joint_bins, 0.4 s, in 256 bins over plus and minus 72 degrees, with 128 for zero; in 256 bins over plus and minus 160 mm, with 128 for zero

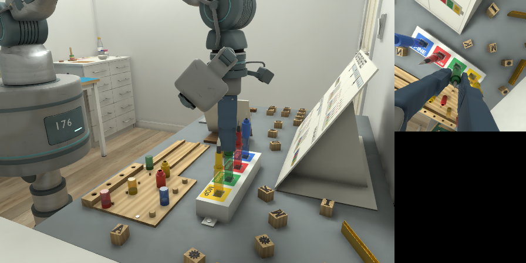R joints 9 60 60 0 59 153, 743 -116 119, 1 -1 -100, 32 -95 1, 20. Torso joints 250. Base. Camera 915 -613 336, -40 85 -34, 91 42 -2

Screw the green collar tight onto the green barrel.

128 127 130 128 127 150 40 128 128 128 128
